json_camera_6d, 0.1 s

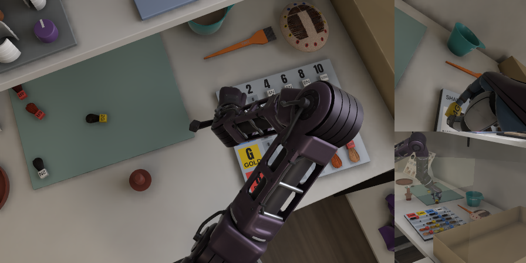R 69 -61 1100, 1 23 97, 12 -97 23, 8, tips 13 25 105, 14 52 105, 6 38 52, -8 35 47, -18 35 43. Base. Camera 1130, 0 -23 -97
{"arm": {"position": [0.069, -0.061, 1.100], "rotation": [-0.993, -0.116, 0.034, 0.120, -0.966, 0.231], "gripper": 0.008, "thumb": [0.013, 0.025, 0.105], "index": [0.014, 0.052, 0.105], "middle": [0.006, 0.038, 0.052], "ring": [-0.008, 0.035, 0.047], "little": [-0.018, 0.035, 0.043]}, "base": [0.000, 0.000, 0.000]}

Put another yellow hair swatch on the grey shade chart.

{"arm": {"position": [0.091, -0.059, 1.099], "rotation": [-0.957, -0.279, 0.082, 0.291, -0.931, 0.221], "gripper": 0.000, "thumb": [0.015, 0.037, 0.101], "index": [0.015, 0.041, 0.101], "middle": [0.006, 0.038, 0.053], "ring": [-0.008, 0.035, 0.047], "little": [-0.018, 0.035, 0.043]}, "base": [0.000, 0.000, 0.000]}
